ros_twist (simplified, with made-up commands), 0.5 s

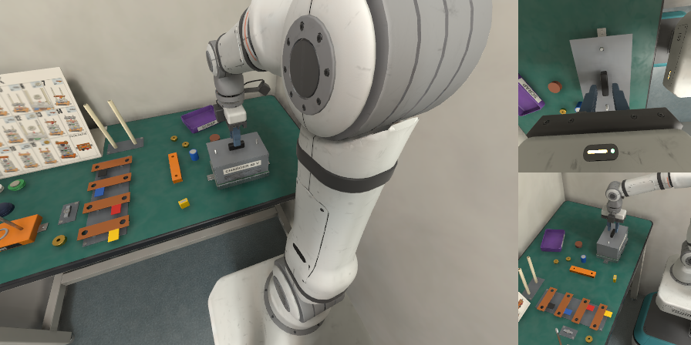R 466 30 147, 1 0 -100, -100 0 -1, 28. Camera -4 124 555, 60 -22 -77, -34 -94 0

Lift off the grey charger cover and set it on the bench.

twist: {linear: {x: -0.002, y: 0.000, z: -0.046}, angular: {x: 0.00, y: 0.00, z: 0.00}}
gripper: {position: 0.028}
